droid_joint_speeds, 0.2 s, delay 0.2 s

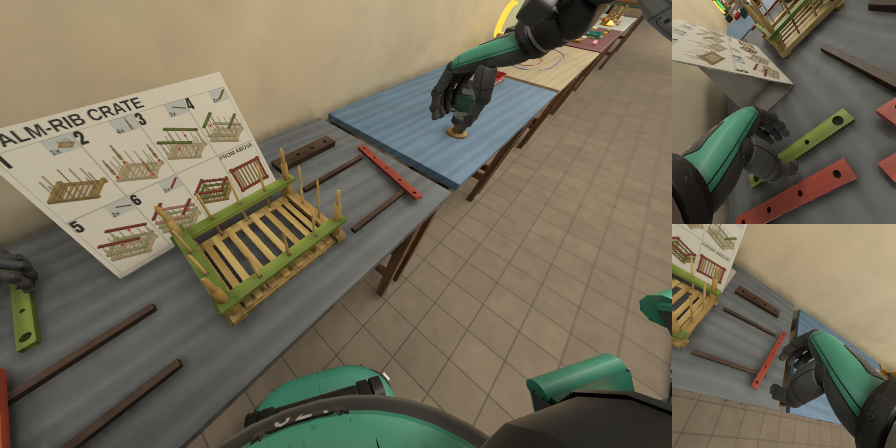R joints 84 81 -54 110 90 -75 10, 490 -332 266, 0 0 -100, 94 34 0, 40, tips 14 19 124, 21 74 125, 4 74 125, -12 75 122, -28 77 109. L joints 50 84 -55 69 129 -73 -90, 427 531 39, 0 0 -100, -45 89 0, 41, tips 15 -19 125, 22 -74 126, 4 -75 126, -13 -74 121, -27 -77 109. Torso joints 240. Base. Head -14 44. Camera 134 -19 465, 60 -17 -78, -23 -97 3

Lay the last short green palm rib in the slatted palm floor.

[0.00, -0.02, 0.00, -0.01, -0.01, -0.01, 0.01, 0.58, 0.000, 0.000, 0.000, 0.000, 0.000, 0.000, 0.000, 0.000, 0.000, 0.000, 0.000, 0.000, 0.000, 0.000, 0.000, -0.03, -0.04, -0.01, -0.05, 0.01, 0.02, -0.05, 0.58, 0.000, 0.000, 0.000, 0.000, 0.000, 0.000, 0.000, 0.000, 0.000, 0.000, 0.000, 0.000, 0.000, 0.000, 0.000, 0.000, 0.000, 0.000, 0.00, 0.00, 0.00]
